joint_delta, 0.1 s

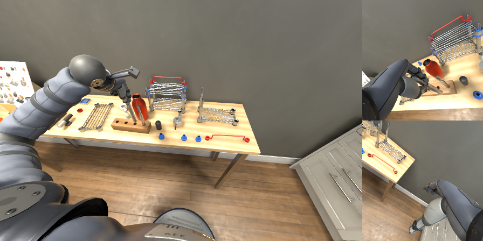R joints 104 110 -68 124 -78 85 -172, 330 -450 322, 0 0 -100, 99 14 0, 96, tips 15 -12 123, 21 106 124, 4 106 125, -13 107 122, -28 104 102. L joints 50 66 -28 130 52 -105 65, 473 342 252, 8 1 -100, -90 -43 -8, 3, tips 15 -38 124, 24 -54 125, 6 -57 125, -10 -42 56, -22 -42 51. Torso joints 725. Camera 127 19 575, 66 16 -74, 24 -97 0

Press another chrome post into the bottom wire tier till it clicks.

R500500499500500499500500 L595474432507530472518497t502486495i499507498m500508496r500500500l501501501
